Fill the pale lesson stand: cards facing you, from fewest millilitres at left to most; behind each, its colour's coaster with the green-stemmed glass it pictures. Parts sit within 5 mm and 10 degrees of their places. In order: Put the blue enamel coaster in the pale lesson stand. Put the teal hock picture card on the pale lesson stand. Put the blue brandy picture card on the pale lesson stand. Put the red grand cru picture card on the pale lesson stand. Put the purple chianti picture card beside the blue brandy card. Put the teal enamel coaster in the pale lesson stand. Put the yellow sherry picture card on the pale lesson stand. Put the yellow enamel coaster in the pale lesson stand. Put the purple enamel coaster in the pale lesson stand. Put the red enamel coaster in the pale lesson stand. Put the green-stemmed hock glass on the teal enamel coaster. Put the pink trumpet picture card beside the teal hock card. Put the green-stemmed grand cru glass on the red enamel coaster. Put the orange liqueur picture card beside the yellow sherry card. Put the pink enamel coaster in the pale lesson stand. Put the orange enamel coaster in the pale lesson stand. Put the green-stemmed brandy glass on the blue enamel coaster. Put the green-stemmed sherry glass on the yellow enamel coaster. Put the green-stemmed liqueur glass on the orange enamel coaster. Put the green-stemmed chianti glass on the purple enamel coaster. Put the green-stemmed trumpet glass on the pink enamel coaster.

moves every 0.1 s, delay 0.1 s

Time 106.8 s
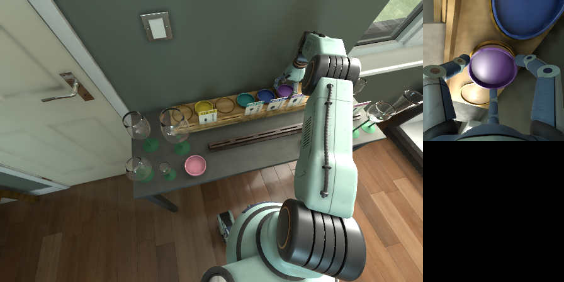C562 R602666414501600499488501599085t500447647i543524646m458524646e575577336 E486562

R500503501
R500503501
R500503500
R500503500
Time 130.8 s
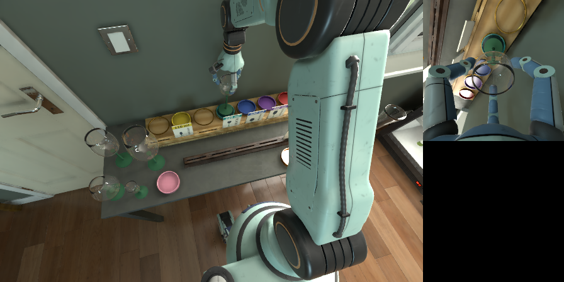C562 R519626384500600499478501598069t500457646i536521646m463521646e535525309 E486562

R500503499
R500504500
R500504500
R500504500
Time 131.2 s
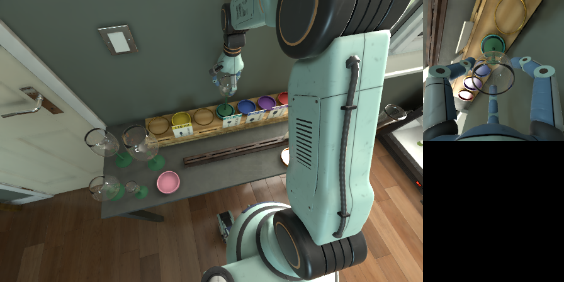C562 R519628384499600500478500598069t500457646i536521646m463521646e535525309 E486562

R500505500
R500505500
R500504500i485490496
R500504500
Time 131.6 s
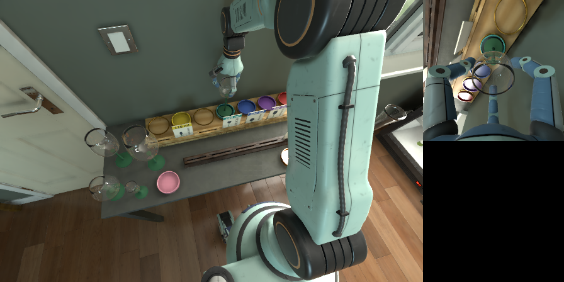C562 R519630384499600500478500598069t500457646i536521646m463521646e535526310 E486562

R500505500
R500504500
hold
hold
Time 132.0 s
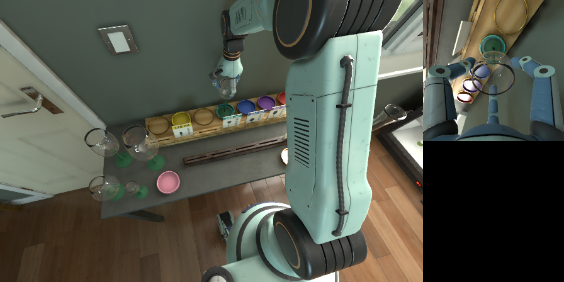C562 R519632384499600500478500598069t500457646i537521646m463521646e535527310 E486562

Rt500506499i492495499m508495499
R500500500t500499500i499500500m500500501
Rt500498500i502501500m498501500
Rt500496500i504502500m497502500
Rt500490500i509505500m491505500
R500499500t500490500i509506500m491506500
R500496500t500494500i506504500m494504500
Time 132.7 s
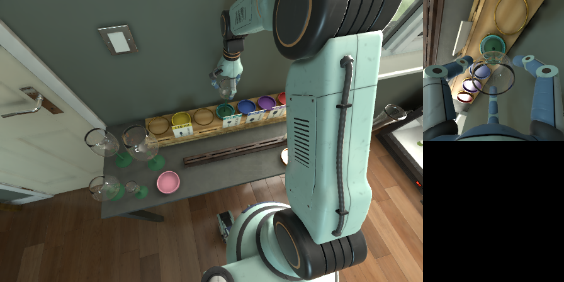C562 R519632384499600500478500598084t500449646i543524647m457524647e535527310 E486562

R500492500
R500485500
R500479500
R500477500
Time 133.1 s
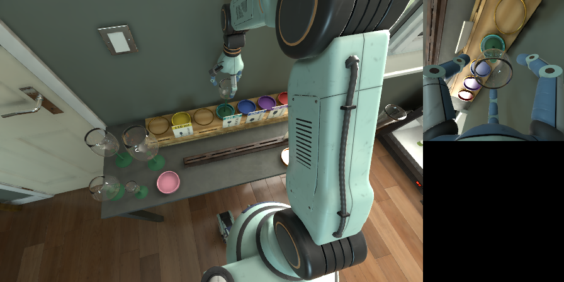C562 R519627384499600500478500598092t500446646i547527647m453527647e535525309 E486562

R500478500
R500486500
hold
hold
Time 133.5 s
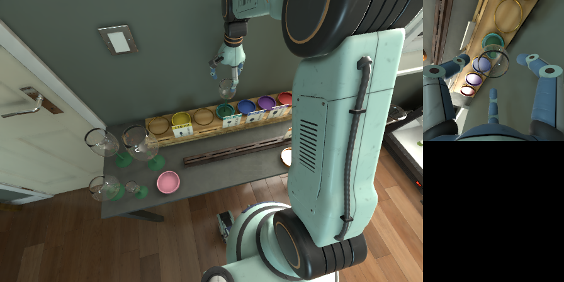C562 R519620384499600500478500598092t500446646i547527647m453527647e536523306 E486562

hold
R504496500t500512500i490494500m510494500
R510491499
R522491496t500512500i490494500m510494500
R534493494t500512500i489494500m511494500
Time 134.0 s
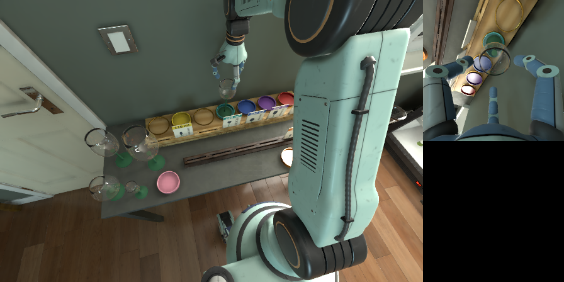C562 R521618384499600500478500598076t500455646i540523647m460523647e537522305 E486562

R545497492499500500500t500512500i489494500m511494500
R551501491t500512500i489494500m511494500
R553504491499500499500i492496500
R553505491t500504499i494497498m506497498
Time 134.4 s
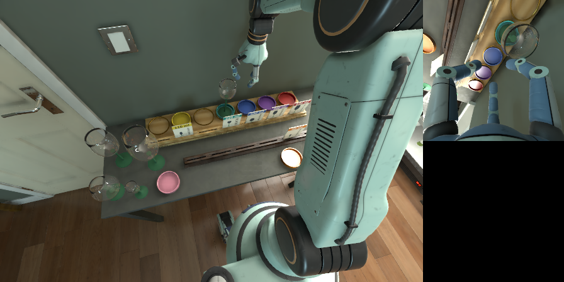C562 R539616380499600499478501598048t500469647i528516647m472516647e544518301 E486562

R553506491t500504500i496498500m505497500
R554507491499500499500t500504499i495497498m505497498
R554508491t500508497i490494496m510494496
R553509491499500499500t500501500i498499500m502499500
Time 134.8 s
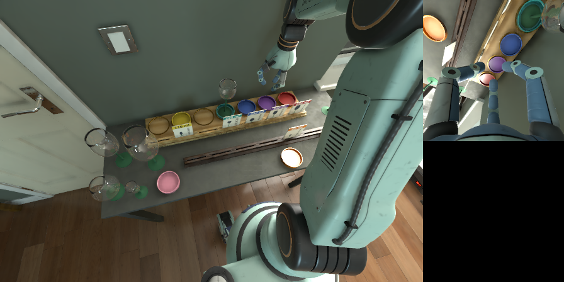C562 R562619376499600498478502598034t500475646i522513646m479512646e552517300 E486562

R552509491499500499500t500504499i495497498m506497498
R553509491499500499500t500498501i502501501m499501501
R553509491499500499500t500497502i504502502m496502502
R553510491499500499500
